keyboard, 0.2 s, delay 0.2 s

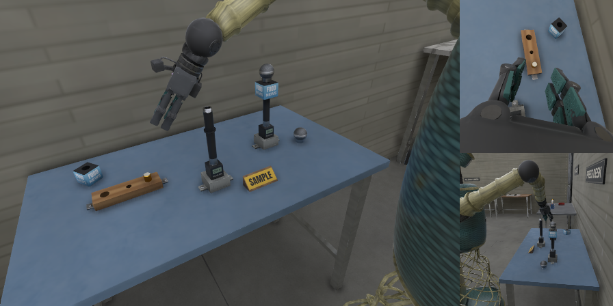R -199 290 670, -57 82 -3, -7 -1 100, 48. Base. Camera 526, -3 53 85, 100 6 0

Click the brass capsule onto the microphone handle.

> a20 f39 q7 x1
